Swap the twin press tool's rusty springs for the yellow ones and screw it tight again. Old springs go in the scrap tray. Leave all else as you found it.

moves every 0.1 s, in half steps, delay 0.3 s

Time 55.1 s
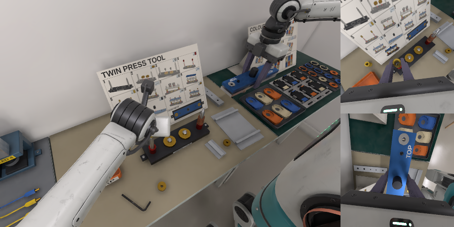C549 R582608382500600500551500414058e656536373 L484618326502586552600500497026e457556220

L501552497
L501540497e499506506
L501528497500502500521
L499514498
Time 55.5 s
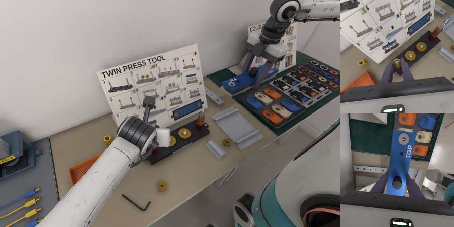C549 R582608382500600500551500414058e656536373 L484631326502586552600500497026e457560222

hold
hold
hold
hold
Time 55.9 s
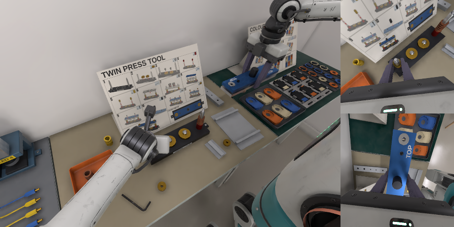C549 R582608382500600500551500414058e656536373 L484636326502586552600500496043e457560222

L501474497
L502444499
L507416500502498499500
L521400503500496500503
L546398507500496500500
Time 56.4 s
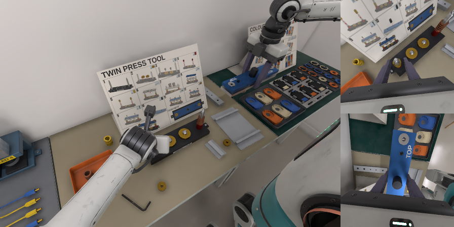C549 R582608382500600500551500414058e656536373 L484630326502586552600500496047e457559221

Re503496498 L573410515500496500500e491468562
L594434528500496500500e492466595
L606460542500496500500e499474626
L608490552500496500500e511484645
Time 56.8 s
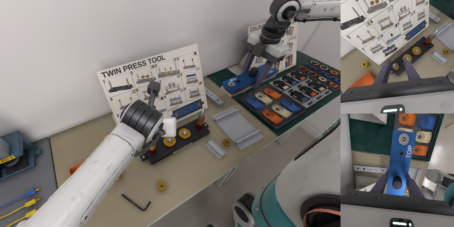C549 R582608382500600500551500414058e656536373 L491611327501585552600500499047e456553227

L604512560500496500500e530492651
L594538567502496499500e541512639
L582556567502496499500e549524622
L565576560502496499500
